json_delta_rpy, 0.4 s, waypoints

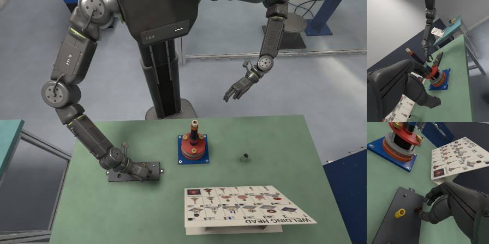R 498 -279 71, 0 0 -100, 65 76 0, 22, tips 13 22 104, 20 57 105, 5 56 105, -8 33 56, -18 33 50. L 343 226 201, 10 -37 -93, -24 90 -38, 59, tips 13 -4 104, 20 -75 105, 5 -75 105, -8 -34 56, -18 -33 50. Base. Camera 741 -161 936, -44 15 -89, 37 93 -2

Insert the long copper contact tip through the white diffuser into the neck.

{"right": {"position": {"x": -0.3, "y": 1.8, "z": -29.1}, "rotation": {"roll": 0.0, "pitch": 0.0, "yaw": 0.3}, "thumb": {"thumb_x": 0.2, "thumb_y": -0.9, "thumb_z": 0.4}, "middle": {"middle_x": -0.1, "middle_y": 0.5, "middle_z": -0.2}, "ring": {"ring_x": -0.8, "ring_y": 0.2, "ring_z": 0.0}, "little": {"little_x": 0.2, "little_y": 0.0, "little_z": 0.2}}, "left": {"position": {"x": -0.6, "y": 0.4, "z": 0.2}, "grip": 0.72, "thumb": {"thumb_x": 0.4, "thumb_y": 0.3, "thumb_z": -0.1}, "index": {"index_x": 0.0, "index_y": 0.1, "index_z": 0.0}, "middle": {"middle_x": -0.5, "middle_y": 0.4, "middle_z": -0.4}, "little": {"little_x": 0.1, "little_y": 0.0, "little_z": 0.1}}, "base": {"forward": -0.3, "left": -0.1, "turn_left": 0.0}}
